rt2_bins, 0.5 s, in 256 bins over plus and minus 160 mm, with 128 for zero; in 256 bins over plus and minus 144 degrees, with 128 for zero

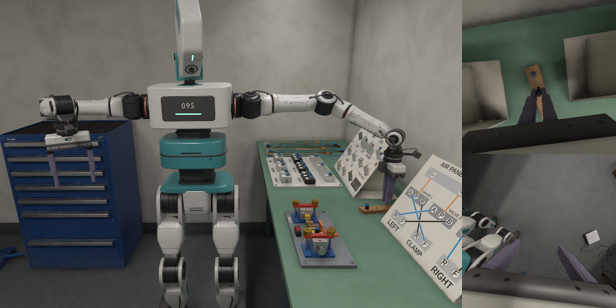R 345 -369 209, 0 0 -100, 44 -90 0, 100. L 169 787 47, 0 0 -100, 100 -1 0, 13. Base. Camera 1342 191 602, -96 -2 -29, -2 100 -2

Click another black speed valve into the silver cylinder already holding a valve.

0 128 128 128 128 128 128 55 177 74 170 128 128 143 255 128 128 128
